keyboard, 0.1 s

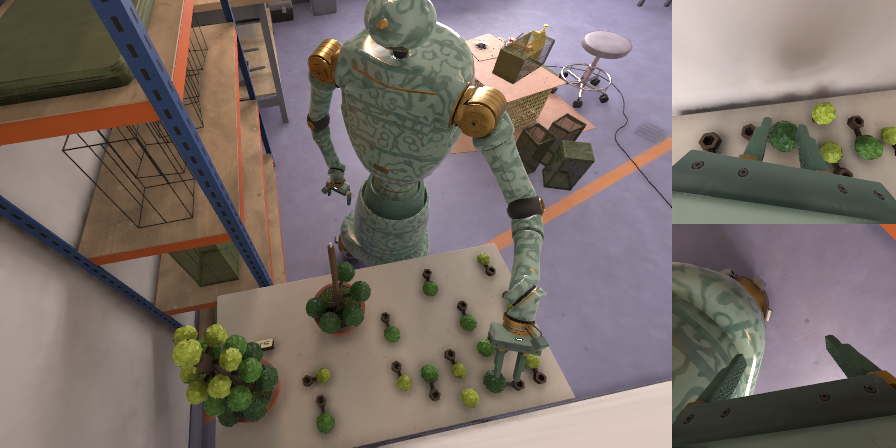R -52 1374 1077, 1 100 -1, -83 1 56, 110. L 385 936 158, -14 69 -71, -98 0 19, 35. Base. Camera 1715, -4 83 55, 100 5 0

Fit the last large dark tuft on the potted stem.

B 0 1 1.4
